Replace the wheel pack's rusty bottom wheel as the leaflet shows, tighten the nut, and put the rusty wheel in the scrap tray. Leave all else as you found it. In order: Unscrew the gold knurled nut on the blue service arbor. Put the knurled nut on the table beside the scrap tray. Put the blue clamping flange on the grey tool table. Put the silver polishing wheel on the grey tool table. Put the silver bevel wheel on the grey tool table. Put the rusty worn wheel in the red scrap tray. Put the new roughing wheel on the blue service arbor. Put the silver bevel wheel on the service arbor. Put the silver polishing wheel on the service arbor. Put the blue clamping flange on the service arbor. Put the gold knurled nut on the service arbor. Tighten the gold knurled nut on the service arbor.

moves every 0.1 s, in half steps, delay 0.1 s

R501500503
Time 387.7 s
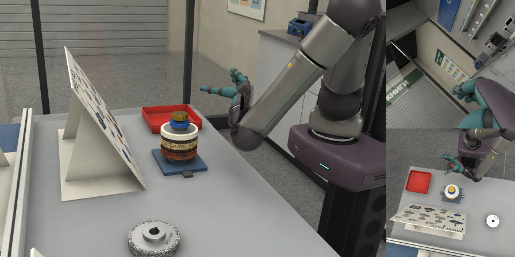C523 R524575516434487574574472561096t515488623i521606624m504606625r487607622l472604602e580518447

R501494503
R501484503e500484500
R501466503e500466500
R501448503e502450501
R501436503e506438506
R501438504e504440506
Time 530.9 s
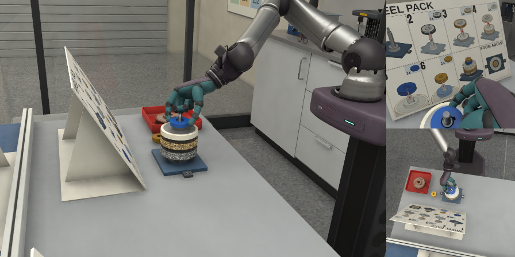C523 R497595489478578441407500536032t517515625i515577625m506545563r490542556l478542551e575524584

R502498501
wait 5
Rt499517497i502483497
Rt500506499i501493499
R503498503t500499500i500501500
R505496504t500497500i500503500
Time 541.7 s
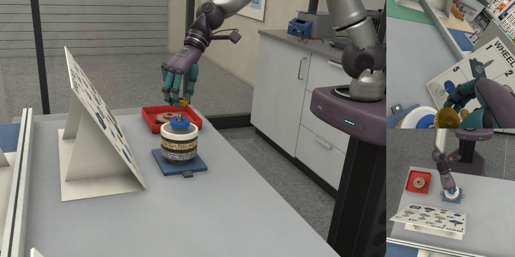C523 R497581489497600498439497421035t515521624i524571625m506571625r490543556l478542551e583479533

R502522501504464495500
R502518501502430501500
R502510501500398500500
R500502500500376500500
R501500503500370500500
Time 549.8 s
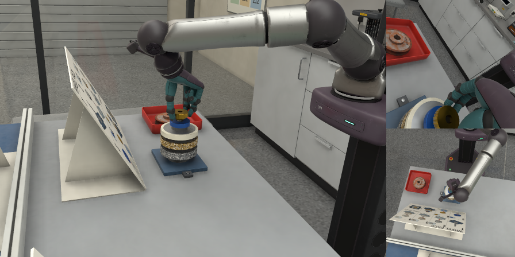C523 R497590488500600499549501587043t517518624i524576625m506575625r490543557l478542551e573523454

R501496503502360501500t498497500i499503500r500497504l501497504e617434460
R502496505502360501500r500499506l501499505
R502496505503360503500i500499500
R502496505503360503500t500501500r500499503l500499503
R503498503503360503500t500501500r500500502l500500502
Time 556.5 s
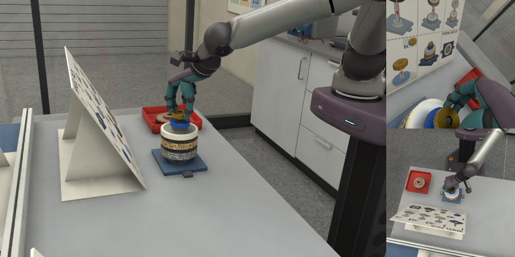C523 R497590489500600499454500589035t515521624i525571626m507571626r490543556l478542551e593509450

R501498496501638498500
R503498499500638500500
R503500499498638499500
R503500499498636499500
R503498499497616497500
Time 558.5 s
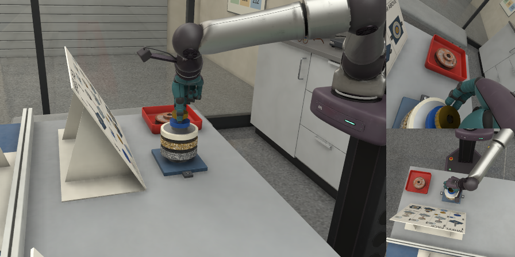C523 R497590489500600499489501599050t516515624i524579625m507580625r490541560l478540556e587514449

R503498503501362503500r500500502
R503498503501366503500r500500502
R503498503501382503500l501500501
R503498503501402503500
R502498501499418502500l501500501e473432645
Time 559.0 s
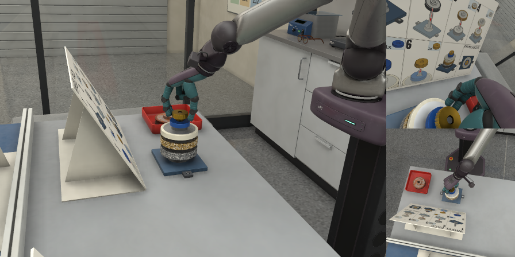C523 R497591489502600500408501539049t516515624i524578626m507579625r490540566l478540558e594485475

R502496501499426502500
R501496503499432502500l500499501e469462642
R501494504499438504500
R501496504499440502500e469486631
R501496503499442502500
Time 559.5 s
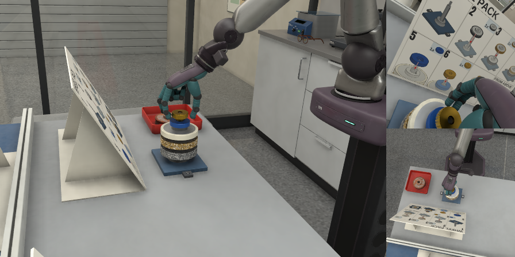C523 R497591489501600501401501487049t516515624i524578626m507579625r490540566l478539559e587477504

R501496503500436500500e470506623
R501496503500426500500e467514620
R501496503497418501500
R502496501497406501500e459536606
R500496500497390501500
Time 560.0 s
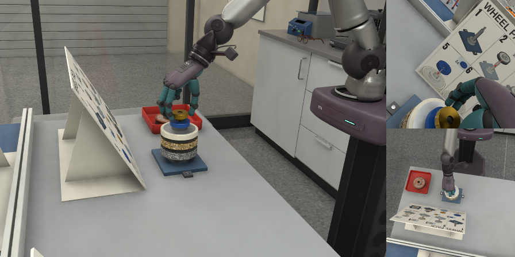C523 R497591489501600502417501445049t516515624i524578626m507579625r490540566l478539559e581479524

R500498500498374499500
R502498501498366499500
R503500503498362499500
R503500503498362499500
R503500503499362497500
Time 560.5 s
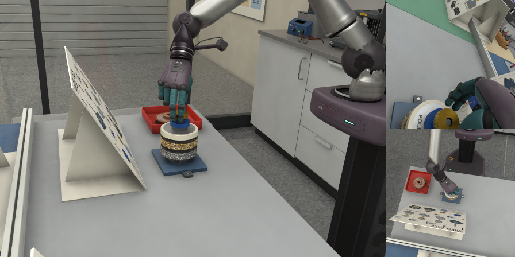C523 R497590488499600500502500400049t516515624i524578626m507579625r490540566l478539559e564496540

R503502503501362498500
R504500501501362498500
R504500501502362501500
R504500499503382499500
R504500499503424499500
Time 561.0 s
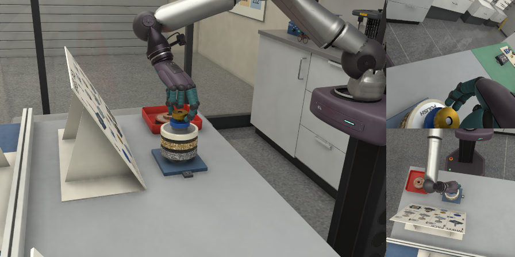C523 R497590489499600499586501449049t516515624i524578626m507579625r490540566l478539559e548512531

hold
hold
hold
hold
Rt499505500i500495500m500495500
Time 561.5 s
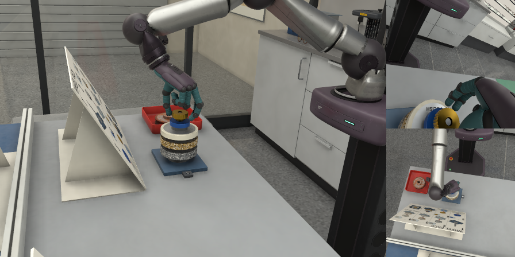C523 R497590489500600500595500470049t516515624i524578626m507579625r490540566l478539559e547514528

R502498501500502500500
R502498501500504500500i500495500m500495500
R502498501500506500500t500499500i500494500m500495500
R502500501500508500500i500494500m500495500
R502500501500518500500i500494500m500495500
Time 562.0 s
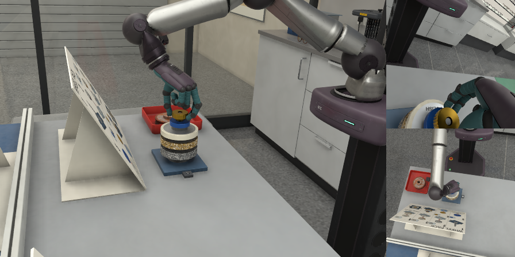C523 R497590489500600500595500467039t515517624i524571626m507571625r490540566l478539559e547514528

R501500503500554500500t500501500i500498500m500499500
R501498503500594500500t501508499i499496499m500497499r500500499l501500499
R501498503499624502500t501515498i499493498m499495498r500500497l501500497e556434561
R501496503497636501500t502518497i499490497m499492497
R501496503497638501500r500500497l501500497
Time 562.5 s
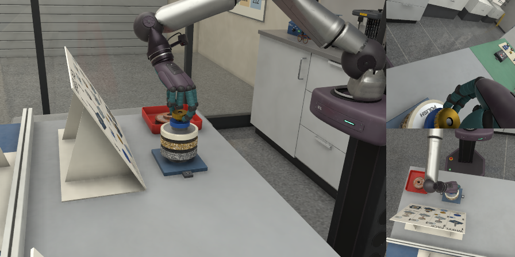C523 R497591489500600501556501417036t514519624i524569626m506570625r490540563l479539557e555505537

R501496503498640499500t503518496i498489497m500490497r500500497l501501497
R501496503498640499500
R501496503499640502500r500500497l500500498
R503496503499638502500r500501497l500500498
R503496503499634502500
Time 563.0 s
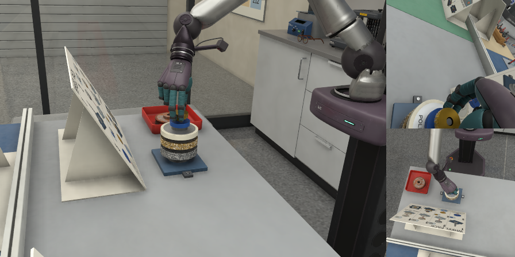C523 R497591488501600501458501409035t514520624i524569626m506570625r490540559l479540554e573487537

R503496503499618502500
R503496503499598502500t503517497r500501498l500501499
R505498504499582502500
R506498502500574500500e534478385
R506496502500568500500r500501499l500501499
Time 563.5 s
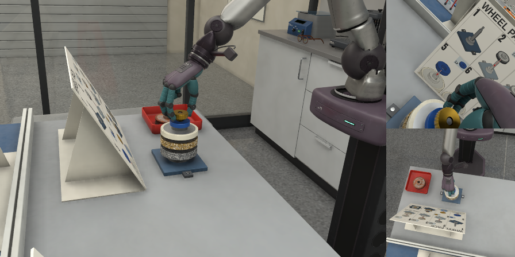C523 R497591489500600500408500461035t514521624i524570626m506571625r490542557l478541552e583478518

R504496501500562500500
R504498499500560500500e533506367
R504498499502558501500
R504498499502564501500e535530357
R504498499502572501500
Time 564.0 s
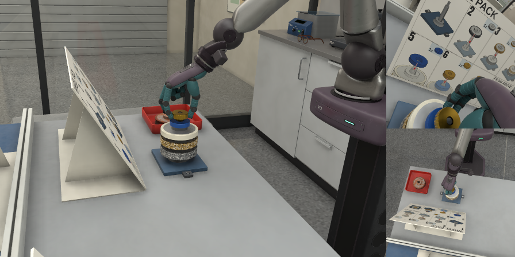C523 R497591489501600499400501501035t514521624i524570626m506571625r490542556l478541551e589478496

R504498499500582500500e538564344
R504498499500592500500
R504498499502610501500
R504496499503626499500
R503496497503634499500
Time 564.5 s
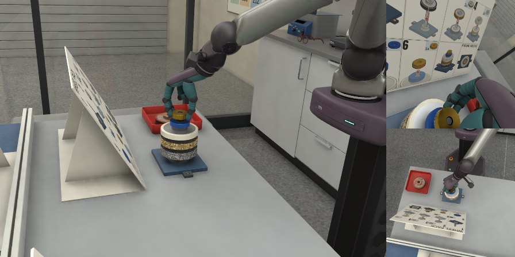C523 R497591489500600499429501571035t515521624i524570626m506571625r490542556l478541551e596499457

R503498497500636500500
R503498497500638500500
R503498497500638500500
R503498499499638497500
R503498499499638497500
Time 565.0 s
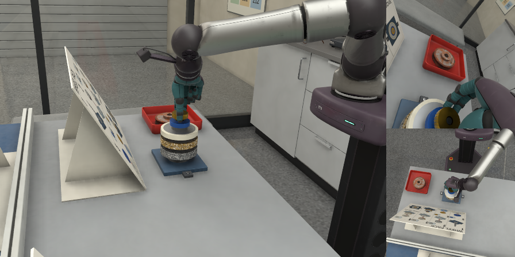C523 R497591489499600500513500599035t515521624i524570626m506571626r490542556l478541551e585518449

R503498499498638499500
R503498499499616497500
R503498499499572497500
R503498499497532497500
Rt501514497r499501499
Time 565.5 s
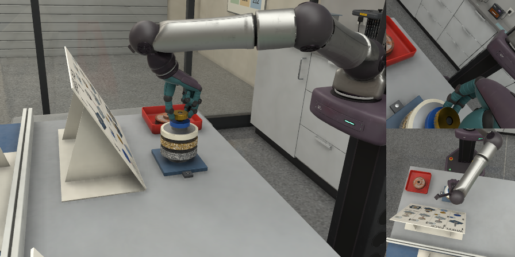C523 R497591489500600501582499558035t515520624i524570626m506570625r490542556l478541551e563528461

Rt501513498i499489498m500491497
Rt500515497i498488498
R502498501500500500500m500490497
Ri498488497
hold
Rt500516497
R502498501500498500500t500511498i499493498m500494498
R500498500499492502500t500503500i500498500m500499500
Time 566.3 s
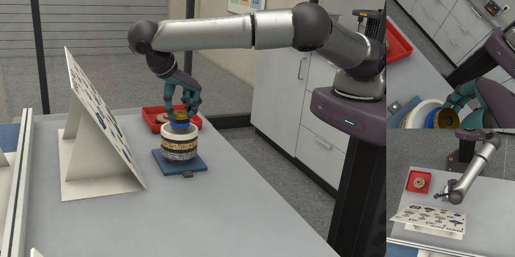C523 R497591489501600500582499557035t515520624i524570626m506570625r489543556l478542551e563528461

R501498498499476502500t500498500i500502500m500502500
R501498498499436502500t500496500i500503500m500503500
R501498498500398500500t500493500i499508500m500507500r500499501l500500501
R502498501500372500500t500495500i499508499m500507499r500498504l500499504
R501496503502362501500t500499500m500506499r500499503l500499503
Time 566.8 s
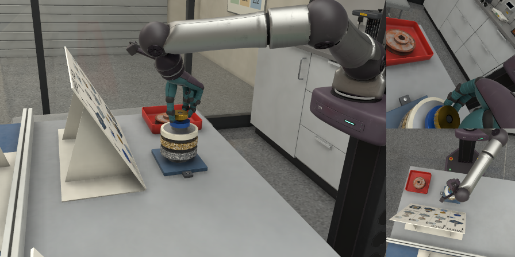C523 R497591488500600499554501584047t516515625i524577626m506576626r490542556l478542551e569525456

R503496503502360501500i500501500m500502500r500499506l501498505e616434462
R503496503504360501500i500498500m500499500l501500503
R503498503503362503500r500500504l500500503
R501498503503362503500r500500502l500500502
R503500503501362503500r500500502
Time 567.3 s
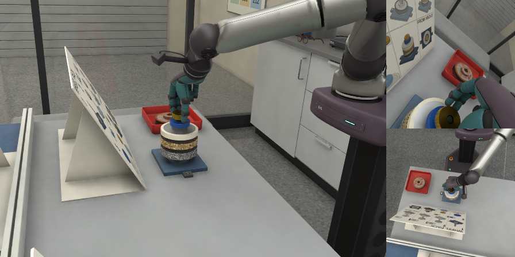C523 R497591489501600499447501585049t516515625i524578625m506578625r490541564l478540558e595505453

R503498503502368501500
R503498503501386503500l501500501
R501496503501406503500r500499501
R502496501501418503500
R502496501499426502500l500499501e467450648
